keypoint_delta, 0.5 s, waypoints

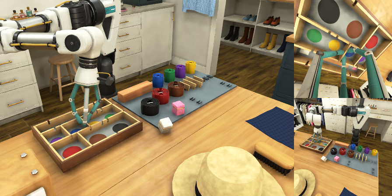R -224 504 722, -14 98 -14, -72 -20 -67, 10, tips 0 -1 197, 12 11 200, -12 11 200. Base. Camera 543, 0 49 87, 100 1 0

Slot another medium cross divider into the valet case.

R500506500496499497502501503t500501499i499497500m500497500 B500499500
